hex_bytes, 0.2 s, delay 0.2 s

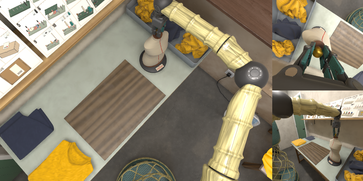R 115 1043 621, 0 100 0, -53 0 -85, 27. Base. Camera 1452, -1 97 26, 100 1 0

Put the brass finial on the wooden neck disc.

8008008007FF8017F5A2C800800800
